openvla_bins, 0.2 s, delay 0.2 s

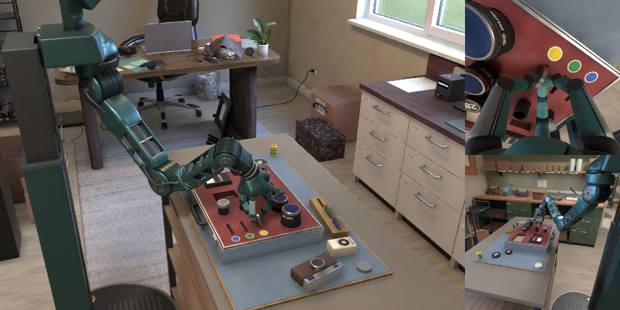R 68 182 1403, 6 88 47, -94 21 -27, 4, tips 0 -14 152, 7 4 149, -7 4 150. Base. Camera 885, -1 -89 -45

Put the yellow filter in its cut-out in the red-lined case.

128 128 128 128 128 128 13 128 127 128 129 129 128 127 129 128 128 128 128
